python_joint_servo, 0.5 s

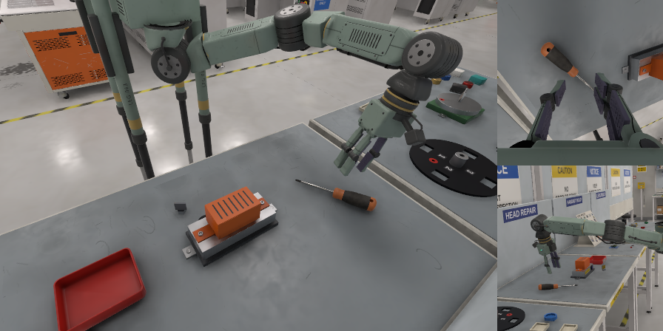R joints -56 108 94 64 57 98 7, 782 191 116, -9 -25 -96, -26 -93 26, 50. Torso joints 604. Base. Camera 1000 -266 499, -60 44 -67, 56 83 4
arm.servo_j([-0.981, 1.887, 1.638, 1.110, 0.994, 1.708, 0.116])
arm.gripper.move(0.050)
torso.move(0.604)
base.move(0.000, 0.000, 0.000)

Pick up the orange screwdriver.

arm.servo_j([-0.791, 1.862, 1.829, 0.857, 1.015, 1.738, -0.487])
